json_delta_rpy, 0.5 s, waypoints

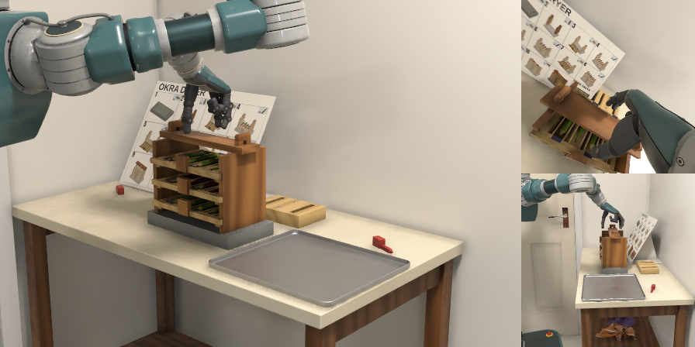R 496 -151 1017, -1 3 -100, 96 -27 -1, 83, tips 14 -3 124, 23 96 126, 6 96 125, -10 40 66, -21 39 59. Base. Camera -942 -1022 1342, 86 44 -25, 46 -89 0

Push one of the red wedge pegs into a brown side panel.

{"arm": {"position": {"x": 0.0, "y": 0.0, "z": 20.5}, "rotation": {"roll": -0.1, "pitch": 0.1, "yaw": 0.0}, "thumb": {"thumb_x": 0.1, "thumb_y": 0.1, "thumb_z": 0.0}, "index": {"index_x": 0.1, "index_y": 0.9, "index_z": 0.0}, "middle": {"middle_x": 0.0, "middle_y": -0.1, "middle_z": 0.0}, "ring": {"ring_x": 0.0, "ring_y": 0.1, "ring_z": 0.2}, "little": {"little_x": 0.3, "little_y": 0.0, "little_z": 0.0}}, "base": {"forward": 0.2, "left": 0.0, "turn_left": 0.0}}
